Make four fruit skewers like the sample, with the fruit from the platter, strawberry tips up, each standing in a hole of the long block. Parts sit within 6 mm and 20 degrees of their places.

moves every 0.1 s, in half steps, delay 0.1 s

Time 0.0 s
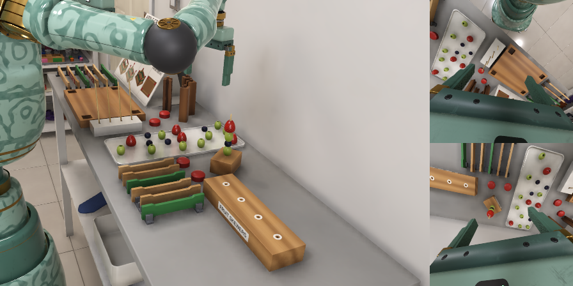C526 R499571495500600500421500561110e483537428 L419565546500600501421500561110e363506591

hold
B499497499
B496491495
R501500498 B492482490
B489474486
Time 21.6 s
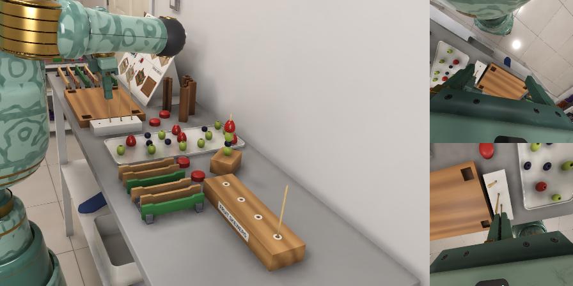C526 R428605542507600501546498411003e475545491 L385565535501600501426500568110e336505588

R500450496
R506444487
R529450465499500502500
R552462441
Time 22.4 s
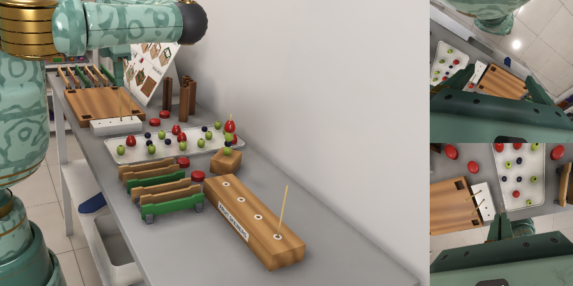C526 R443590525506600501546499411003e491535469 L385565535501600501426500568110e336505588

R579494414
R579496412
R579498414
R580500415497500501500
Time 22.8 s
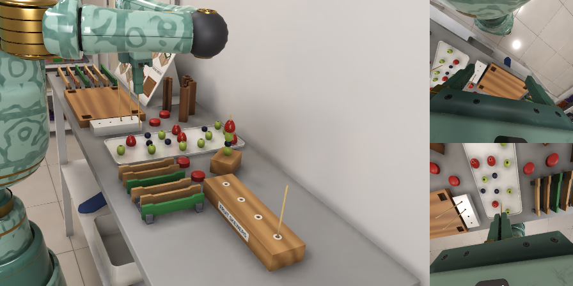C526 R459589507504600502546499411003e499536444 L385565535501600500426500568110e336505588

R580500415
R579502412
R579504412497500501500
R579502412
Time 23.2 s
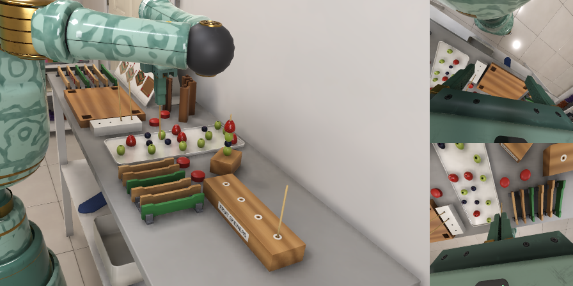C526 R476589489503600501546500411003e498537417 L385565535501600500426500568110e336505588

R579502414
R579504414
R579506414497500501500
R579504414
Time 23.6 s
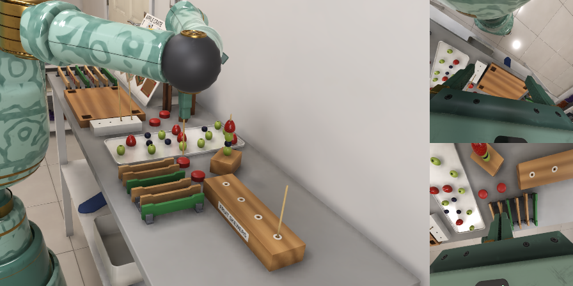C526 R492590471502600501546500411003e490536397 L385565535501600501426500568110e336505588

R578504416
R578504416
R578504416500500500500
R578506416499500502500
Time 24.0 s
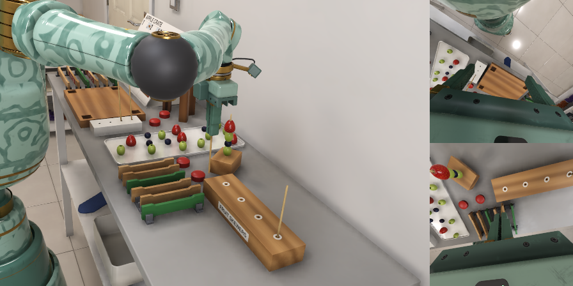C526 R509591453501600501546500411003e482534385 L385565535501600501426500568110e336505588

R577506418
R573506420
R557504435498500499500
R541504453
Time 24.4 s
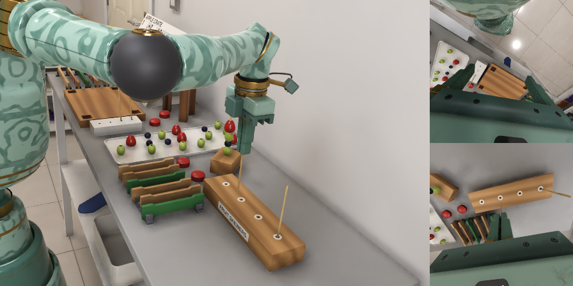C526 R525593436500600501546501411003e478533381 L385565535501600501426500568110e336505588

R525502472
R513500487
R505500494
hold
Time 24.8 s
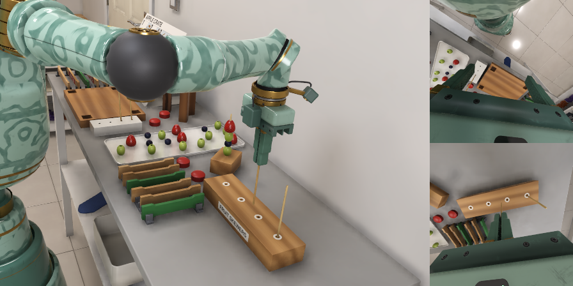C526 R530593431500600500546500411003e478533380 L385565535501600501426500568110e336505588

R500502500
R500502500
R500502500
R498502499
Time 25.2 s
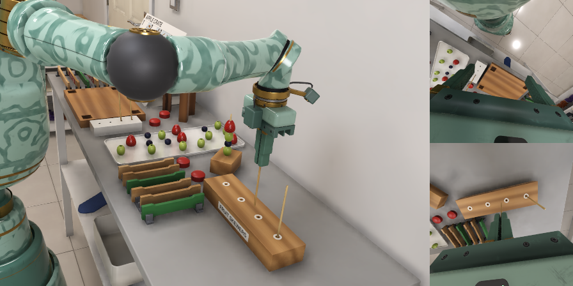C526 R530594431500600500546500411003e478533381 L385565535501600501426500568110e336505588

hold
hold
hold
R501500494501500498500
R503502486502500496500
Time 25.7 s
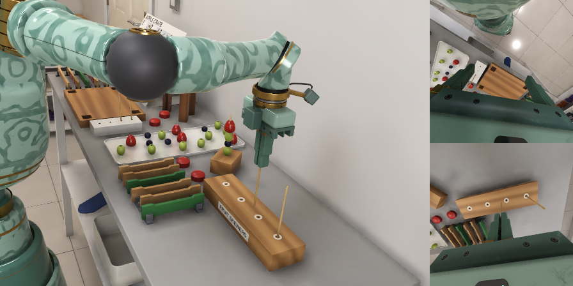C526 R530594431500600500546500411003e478533380 L385565535501600501426500568110e336505588

R504504482
R506506483
R506508487
R504510491
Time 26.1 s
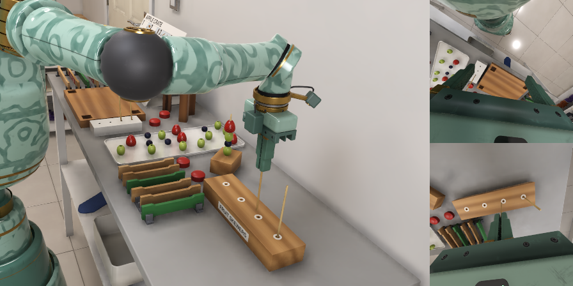C526 R531595427502600501546500411003e477532379 L385565535501600501426500568110e336505588

R502512496
R501514498
R500518500
R500520500
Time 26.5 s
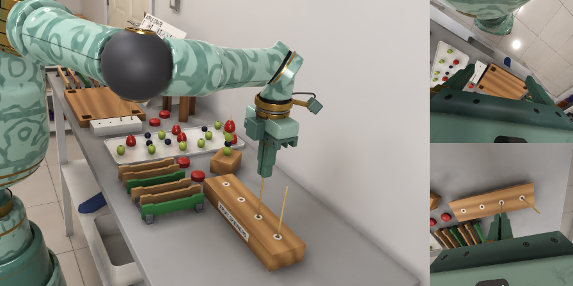C526 R531599427501600501546500411003e477533379 L385565535501600501426500568110e336505588

R498524499
R497526501
R499524502
R500518500
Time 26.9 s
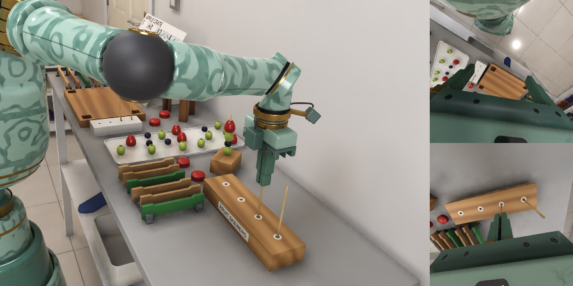C526 R531603427502600501546500411003e477533380 L385565535501600501426500568110e336505588

hold
hold
hold
hold
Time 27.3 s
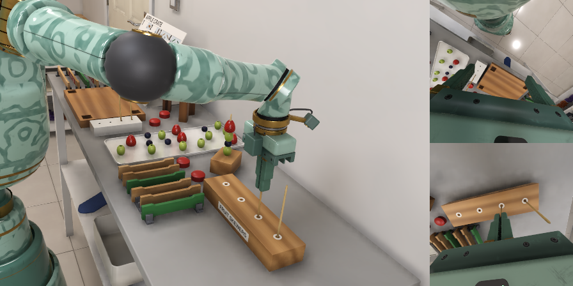C526 R531605427502600501546500411003e478533380 L385565535501600501426500568110e336505588

hold
R498498499
hold
hold
R498498499500500500517
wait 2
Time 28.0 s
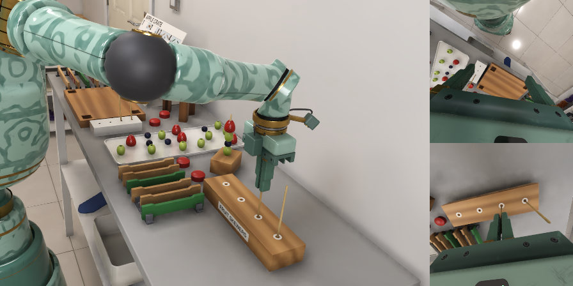C526 R531605426502600501546500411020e478533380 L385565535501600501426500568110e336505588

hold
R495492497
R487482494e489502486
R473470500
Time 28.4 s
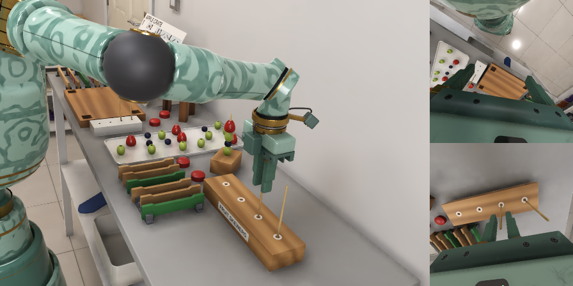C526 R530604426502600501546500411020e476533379 L385565535500600501426500568110e336505588

R458462513
R442462536
R435466559
R430474577
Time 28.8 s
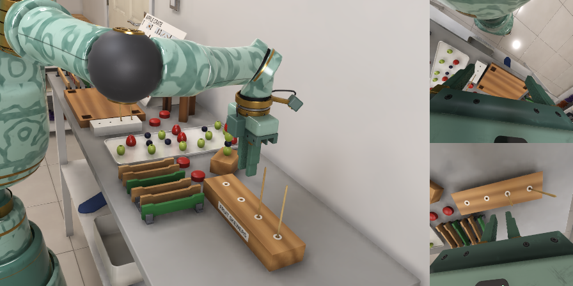C526 R519596433502600501546500411020e474532376 L385565535500600501426500568110e336505588

R430480586
R431484589
R434486588
R434488588
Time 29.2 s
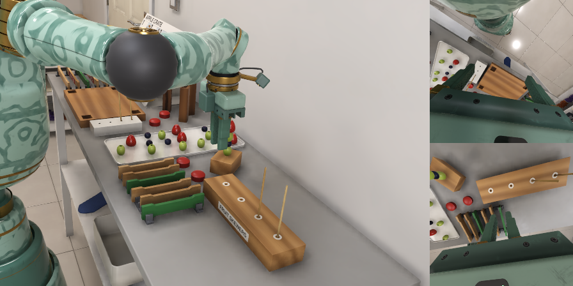C526 R503592453502600500546499411020e480533383 L385565535500600501426500568110e336505588

R433488590
R435490590
R437492591501500503500e549510580
R437492591e547506590
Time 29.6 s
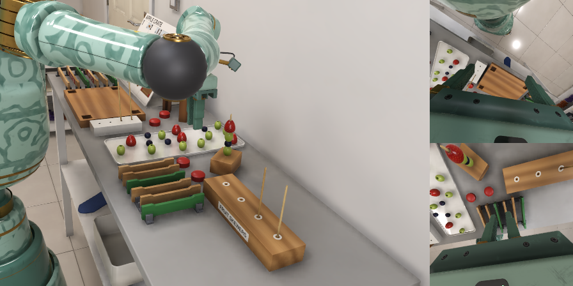C526 R491590470501600500546499411020e491537398 L385565535500600501426500568110e336505588

R435490590
R435494590
R435494590502500501500
R435494590
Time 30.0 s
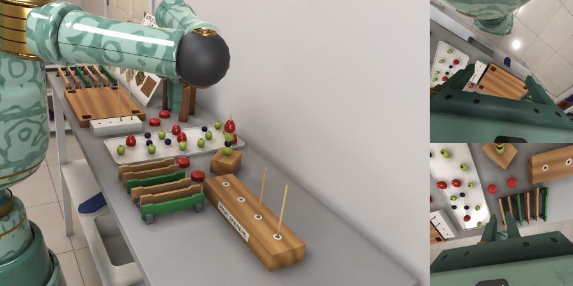C526 R478589489501600500546499411020e498538420 L385565535501600501426500568110e336505588

R435494590501500503500
R437494591
R435496590
R436496589
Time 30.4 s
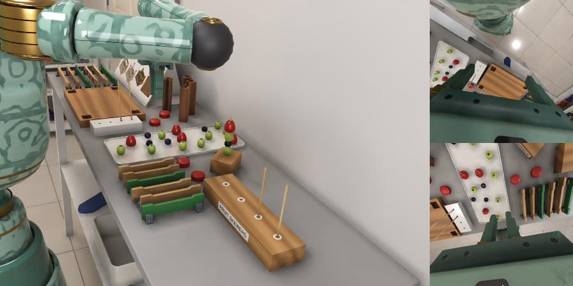C526 R464588508501600499546499411020e499537446 L385565535500600501426500568110e336505588

R436496589
R436498589
R433498590
R434498588503500504500
